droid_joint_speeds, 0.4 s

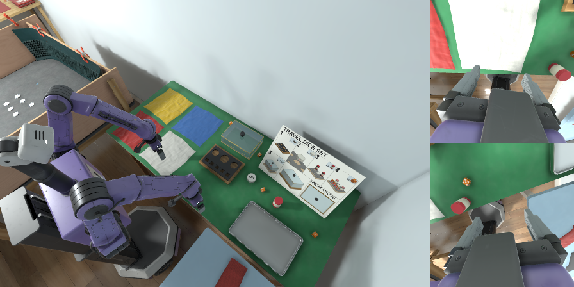R joints 170 -3 -8 128 19 -50 1, 395 -285 160, 0 0 -100, 0 -100 0, 94. L joints 155 1 30 115 -4 -53 54, 417 76 144, 0 0 -100, 0 -100 0, 94. Torso joints 680. Base. Camera 298 -607 1146, 32 43 -84, 75 -66 -4

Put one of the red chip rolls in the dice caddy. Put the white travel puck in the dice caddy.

[0.02, 0.00, 0.00, 0.01, 0.00, 0.00, 0.00, 0.00, 0.01, 0.00, 0.00, 0.01, 0.00, 0.01, 0.00, 0.00, 0.000, 0.268, -0.009, -0.177]
